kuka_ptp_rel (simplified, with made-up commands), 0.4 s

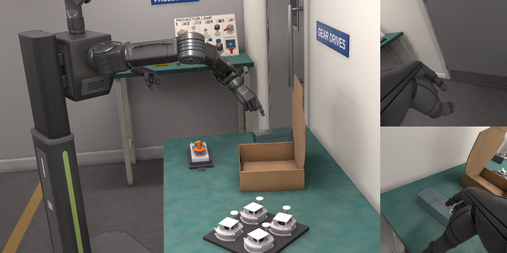R joints 104 55 -130 93 -123 81 -22, 556 -440 100, 38 -8 -92, -22 -98 0, 59, tips 12 -9 104, 12 88 104, 6 36 62, -8 34 55, -18 33 50. L joints 35 65 -48 126 41 -60 77, 483 201 102, 7 -40 -91, -98 -18 1, 13, tips 13 -21 105, 13 -58 105, 5 -37 62, -9 -34 55, -18 -33 50. Torso joints 702. Base. Camera -715 -1881 708, 52 79 -32, 82 -57 -7

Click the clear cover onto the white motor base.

R: PTP_REL {A1 -1.46, A2 1.45, A3 -1.37, A4 -6.62, A5 3.37, A6 -0.39, A7 2.01}
R: GRIP(58.7)
L: PTP_REL {A1 -0.10, A2 -0.02, A3 -0.04, A4 -0.06, A5 -0.11, A6 0.11, A7 0.01}
L: GRIP(13.4)
